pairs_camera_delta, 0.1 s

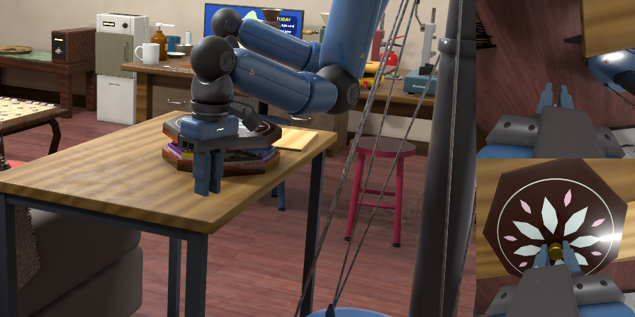R -37 -104 1778, -5 96 26, 36 -23 91, 29. L -53 49 1262, -5 96 26, 72 -15 68, 16. Base. Camera 480, 5 -96 -26

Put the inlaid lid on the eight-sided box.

R: position x=-1 y=+6 z=+1 rotation rx=-0.1 ry=-0.1 rz=+0.0 grip=-28 | L: position x=+0 y=+0 z=+0 | base forward=+0 left=+0 turn_left=+0.0
